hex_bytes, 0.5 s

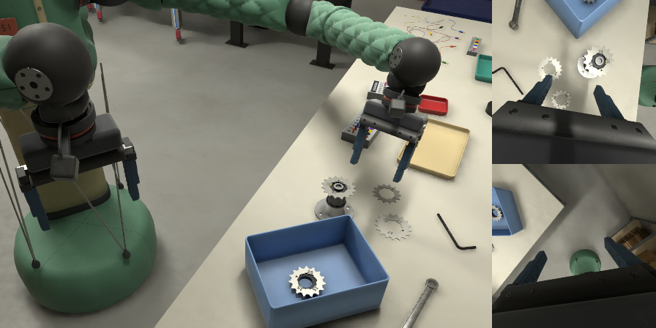R -209 447 451, 0 100 0, -88 0 -48, 110. L 259 586 699, -23 92 -32, -80 1 60, 80. Camera 690, 0 64 77, 100 -1 0

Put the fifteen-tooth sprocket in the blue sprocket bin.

8007FE8008008008000009018D781A9EBA5B4A8462
